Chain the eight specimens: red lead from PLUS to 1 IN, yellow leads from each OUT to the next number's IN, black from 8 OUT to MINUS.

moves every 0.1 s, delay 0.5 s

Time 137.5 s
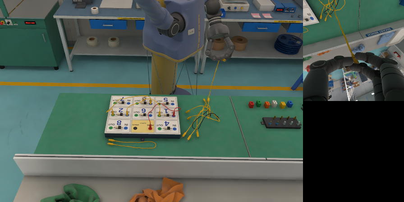C543 R592667507520573435593465489000t500489659i515512661m485499657e475606604

R500468505
R499482501
R500494494
R501501486
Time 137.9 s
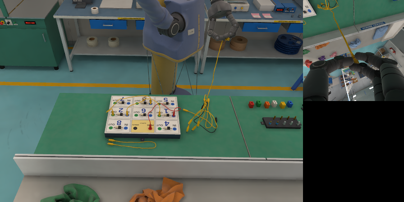C543 R591638509523570432592461491000t500489659i515512661m485499657e475601612

R502507473
R503512463
R504523460
R503533463
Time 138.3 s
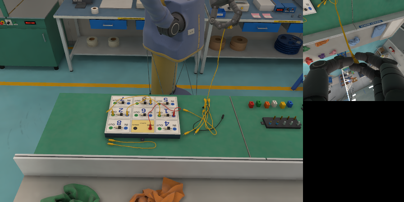C543 R591629509523569432592462491000t500489659i515512661m485499657e478598615

R502542471
R501547478
R500549484
R501548488
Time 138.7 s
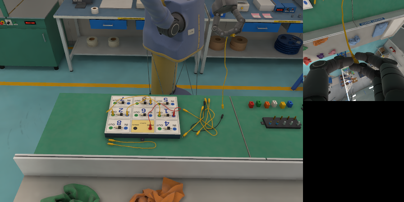C543 R593634495522570432592462491000t500489659i515512661m485499657e482599609

R501541492
R501532494
R500521497
R501511499t500511492i500487493m500496497
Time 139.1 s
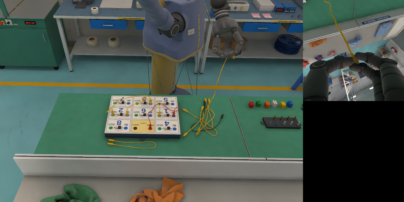C543 R593654482522570432592462491000t500489659i515512661m485499657e482607598

R501503501t500510493i500488494m500497498
R500499502t500511493i500487494
Rt500512492i500486493m500495497
Rt500514491i500485492m500494496
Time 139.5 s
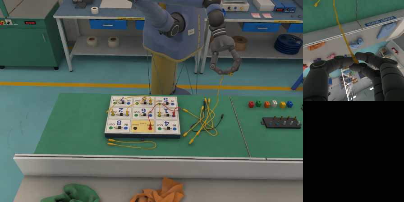C543 R594672477522569432592462491000t500489659i515512661m485499657e480614591

Rt500515490i500484491
hold
Rt500514490
hold
hold
